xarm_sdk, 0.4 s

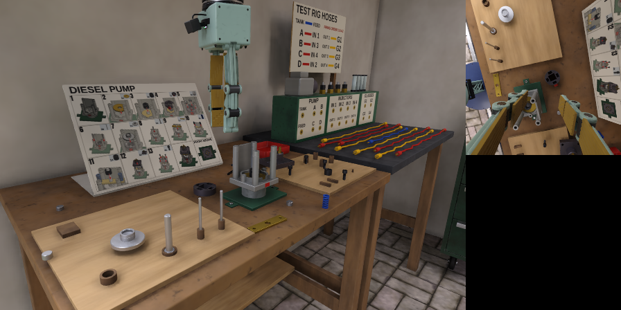R 670 -22 182, -1 0 -100, 95 -32 0, 73. Camera 141 435 283, 71 -65 -26, -68 -74 1
arm.set_servo_cartesian([669.6, -21.9, 181.9, -179.8, 0.4, 71.1])
arm.set_gripper_position(351)

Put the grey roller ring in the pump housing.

arm.set_servo_cartesian([704.2, 2.7, 165.9, -180.2, 0.0, 103.8])
